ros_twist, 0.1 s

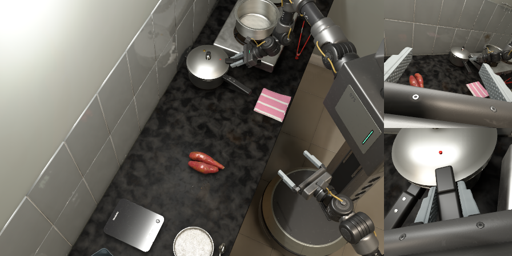R 306 -643 968, 73 -30 -61, -38 -93 0, 32. L 420 75 1313, 28 -95 -10, -96 -29 4, 110. Camera 992 525 2666, -19 -45 -87, -94 35 2

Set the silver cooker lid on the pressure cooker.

right_twist: {linear: {x: 0.021, y: 0.042, z: -0.005}, angular: {x: 0.00, y: 0.00, z: -0.35}}
right_gripper: {position: 0.000}
left_twist: {linear: {x: 0.000, y: 0.000, z: 0.000}, angular: {x: 0.00, y: 0.00, z: 0.00}}
left_gripper: {position: 0.110}
